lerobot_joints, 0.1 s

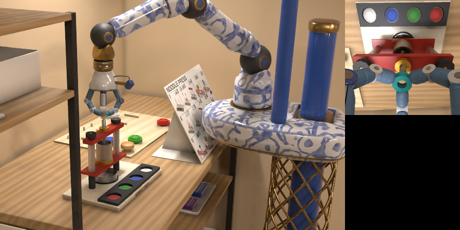R joints -46 47 8 64 -7 69 -2, 433 452 225, 1 0 -100, 56 83 0, 21, tips 0 -19 132, 16 9 131, -16 9 131. Torso joints 594. Base. Camera -263 1783 725, 32 -90 -31, -94 -34 3
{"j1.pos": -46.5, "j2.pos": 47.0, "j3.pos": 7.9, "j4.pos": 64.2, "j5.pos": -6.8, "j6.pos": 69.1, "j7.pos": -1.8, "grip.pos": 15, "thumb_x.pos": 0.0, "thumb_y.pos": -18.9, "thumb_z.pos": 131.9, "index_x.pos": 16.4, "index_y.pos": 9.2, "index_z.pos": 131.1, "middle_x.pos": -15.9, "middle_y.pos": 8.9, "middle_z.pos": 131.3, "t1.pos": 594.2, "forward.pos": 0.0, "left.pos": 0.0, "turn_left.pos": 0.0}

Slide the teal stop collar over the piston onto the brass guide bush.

{"j1.pos": -46.5, "j2.pos": 48.5, "j3.pos": 8.0, "j4.pos": 62.3, "j5.pos": -6.6, "j6.pos": 70.7, "j7.pos": -2.0, "grip.pos": 5, "thumb_x.pos": 0.0, "thumb_y.pos": -15.0, "thumb_z.pos": 130.0, "index_x.pos": 11.3, "index_y.pos": 5.6, "index_z.pos": 128.1, "middle_x.pos": -10.8, "middle_y.pos": 5.3, "middle_z.pos": 128.3, "t1.pos": 594.3, "forward.pos": 0.0, "left.pos": 0.1, "turn_left.pos": 0.0}
